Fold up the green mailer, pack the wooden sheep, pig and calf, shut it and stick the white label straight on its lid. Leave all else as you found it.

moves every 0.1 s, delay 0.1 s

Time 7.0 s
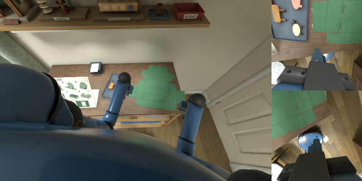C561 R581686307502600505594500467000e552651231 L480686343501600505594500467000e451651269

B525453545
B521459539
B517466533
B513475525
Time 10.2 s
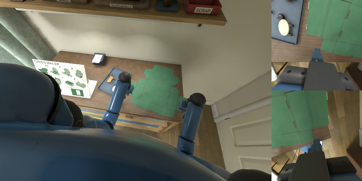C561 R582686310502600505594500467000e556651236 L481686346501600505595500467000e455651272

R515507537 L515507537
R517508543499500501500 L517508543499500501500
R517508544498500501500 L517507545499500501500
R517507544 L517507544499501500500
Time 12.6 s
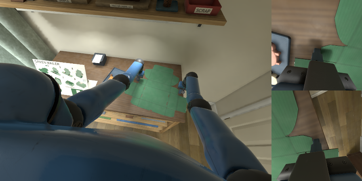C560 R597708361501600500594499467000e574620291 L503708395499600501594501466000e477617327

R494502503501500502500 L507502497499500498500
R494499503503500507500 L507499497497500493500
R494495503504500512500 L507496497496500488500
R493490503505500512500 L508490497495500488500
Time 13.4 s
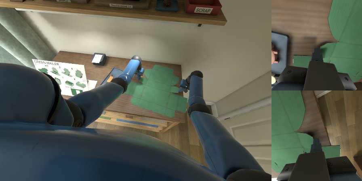C561 R595701361489599505593511466000e575624286 L505700393511599496594488467000e472622323

R507509497496499491500 L492509502503501510500
R510519496497500494500 L490518503502500507500
R507520498 L494520503
R500512500 L500514500
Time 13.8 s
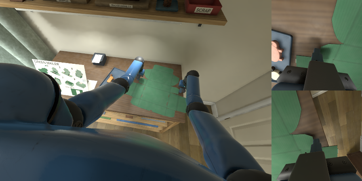C561 R597706360500600500594500467000e573622287 L502706393500600500594500467000e475621323

R494502501 L506501498
R492491502 L507491496
R492483502 L507483496
R488480503 L511480495
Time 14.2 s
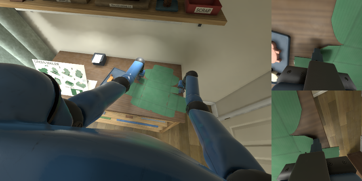C561 R595703361500600500594500466000e572623287 L504703393500600500594500467000e476622322

R485480505 L514480494
R482483506 L517483493
R480486507 L519486492
R476489508 L524489491
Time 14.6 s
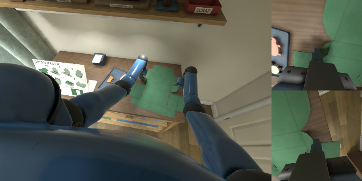C561 R590696363501600500594500466000e570625287 L510696392500600501594500467000e477624320

R473492510 L528492490
R472496510500500501500 L528496490499500499500
R473501509501500502500 L526501490499500498500
R475507508502500504500 L525507490499500496500
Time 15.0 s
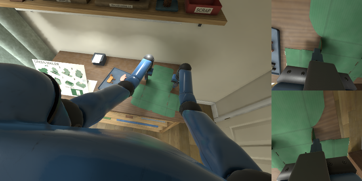C561 R578693366499600500594501467000e565624288 L521693387501600499594499467000e482623318

R478512508502500506500 L522512491498500494500
R483517506503500508500 L517517494497500492500
R487521505503500508500 L512520496497500491500
R492522503503500507500 L508522497497500493500
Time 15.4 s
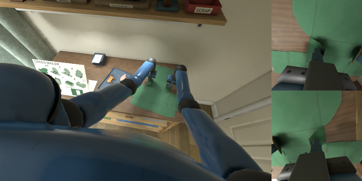C561 R570699370490599504594511467000e563622291 L530699384510599496594489467000e485620319

R495519503502500505500 L505520499498501495500
R498512501 L502511500
R500500500 L501501500
R501489499499500498500 L499489500501500502500
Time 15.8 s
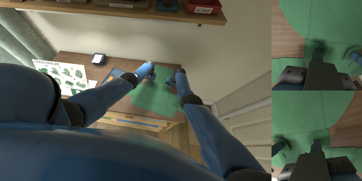C561 R568706370484599506593517467000e564617294 L532706383516598494593483467000e487613324

R503479498498500495500 L496478500502500505500
R510474495498500493500 L489474503503500508500
R519475491497500492500 L480475506503500509500
R529484484497500493500 L468483506503500507500
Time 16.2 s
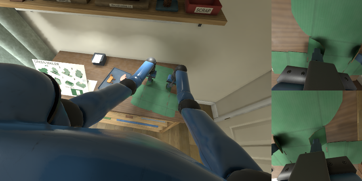C561 R572695369493600503594507467000e563623289 L527695385506600498594493466000e484621318

R534493477498500494500 L459493503502500505500
R527499465499500496500 L456500490501500504500
R517501454499500498500 L457501475
R508503446 L460503464
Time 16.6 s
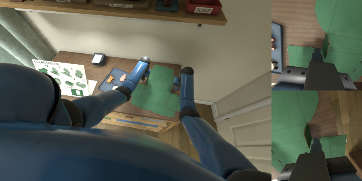C561 R584694354499600501594501466000e565634275 L509694380501600500594499466000e474633308

R502503445 L463503459500500501500
R500504445 L464504457
R500505446 L465505458
R499507450 L469507461
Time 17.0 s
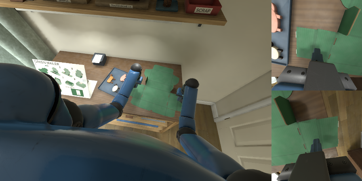C561 R585695334500600501594501467000e563644260 L495695365500600500594500466000e466643295

R497508455 L473507464
R495509460 L478509467
R494510466 L482510470
R494510473 L487510474
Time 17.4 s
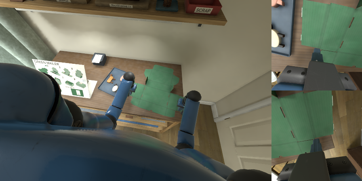C561 R583699313500600501594501466000e557651238 L483699348500600500594500466000e456650274

R495508479 L491509480
R497505488 L495505490
hold
L500500500
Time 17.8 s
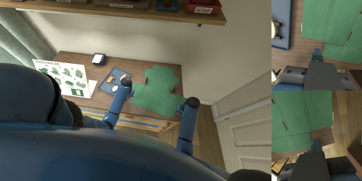C561 R582702307500600500594501467000e555651232 L481701343500600500594500466000e454651269

hold
R500501500 L501501499
R498507499 L504508497
R496514499 L506514494
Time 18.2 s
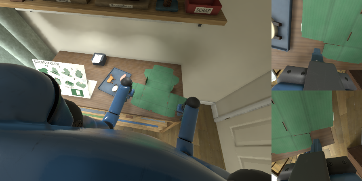C561 R582702307500600500594501467000e555651232 L481702342500600500594500466000e453651268

R496514499 L505514495
R498510500 L503510498
R498508501 L503508499
R496506502 L504506499
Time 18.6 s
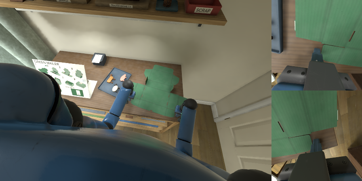C561 R580708307500600500594500466000e555651231 L483708341500600500594500466000e453651267

R493504503 L507505498
R489504504 L511504497
R491503504 L510503497
R494501503 L507501498499499498500
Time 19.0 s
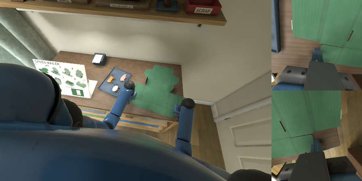C561 R579708308501600500594499467000e555651232 L485708341498600500594502467000e454651268

R494499503503500507500 L507499498497500493500
R494495503505500512500 L507495498496501488500
R493489503505500513500 L508489498495501487500
R492485503504500511500 L509485497496500489500
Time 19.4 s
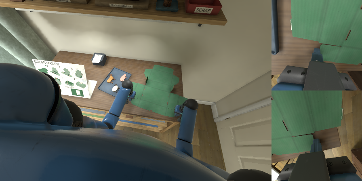C561 R578706307492600503594509466000e555651231 L485706340508600497594492467000e453651267

R490482503502499504500 L510482496499500496500
R489483503499499497500 L510483496501501503500
R498495501497500492500 L502495499502501508500
R508509497496500490500 L492508503503500509500
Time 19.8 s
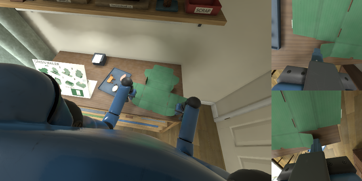C561 R576699308492600503594508467000e555651232 L487699340507600497594492467000e454651268

R510518496 L490518503502500506500
R506519498 L494520502
R499512500500500500500 L500513500
R494502501 L506502498
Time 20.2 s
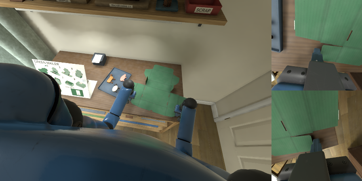C561 R579706307499600500594501467000e554651231 L484707341500600499594500467000e454651267

R493492502 L508491497
R492484503 L508484497
R489480504 L511480496
R486480506 L514479495
